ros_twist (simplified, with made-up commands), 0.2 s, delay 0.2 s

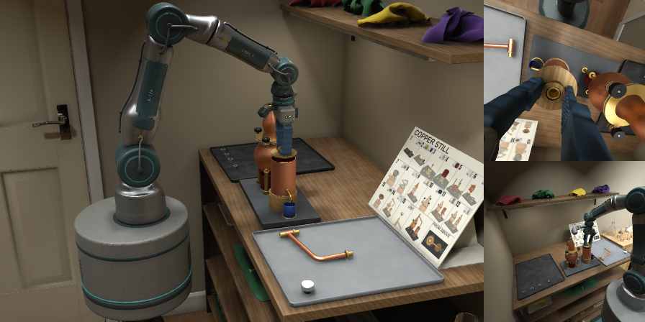R 491 32 225, 2 9 -100, 5 99 9, 37. Base. Camera -52 -1567 825, 23 90 -36, 97 -26 -2

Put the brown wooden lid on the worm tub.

twist: {linear: {x: 0.005, y: 0.000, z: -0.028}, angular: {x: 0.00, y: 0.00, z: 0.00}}
gripper: {position: 0.026}
cmd_vel: {linear: {x: 0.000, y: 0.000}, angular: {z: 0.00}}
